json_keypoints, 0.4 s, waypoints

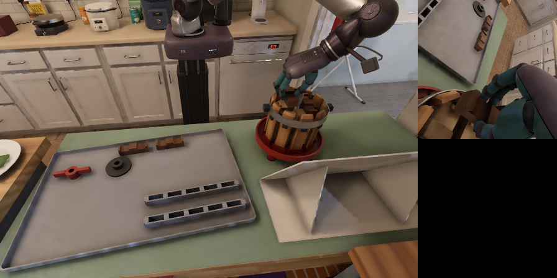R 506 277 1091, -28 1 -96, -5 -100 0, 22, tips 15 28 124, 23 65 125, 7 65 125, -10 43 56, -22 42 51. Base. Camera 1012 1 1415, -73 5 -68, 9 100 -2
{"arm": {"points": [539.3, 275.5, 1206.3, 507.1, 298.3, 1091.0, 504.9, 255.9, 1091.1], "thumb": [14.6, 27.6, 123.9], "index": [23.4, 64.9, 125.4], "middle": [6.6, 65.2, 124.8], "ring": [-10.4, 43.3, 55.7], "little": [-21.8, 41.7, 51.1]}, "base": [0.0, 0.0, 0.000]}

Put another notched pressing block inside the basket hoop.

{"arm": {"points": [537.2, 282.9, 1200.4, 504.7, 300.3, 1085.4, 502.0, 272.5, 1085.3], "thumb": [16.9, 49.8, 116.6], "index": [21.8, 52.9, 121.7], "middle": [6.0, 55.2, 120.8], "ring": [-10.2, 42.8, 55.8], "little": [-21.4, 41.6, 51.1]}}
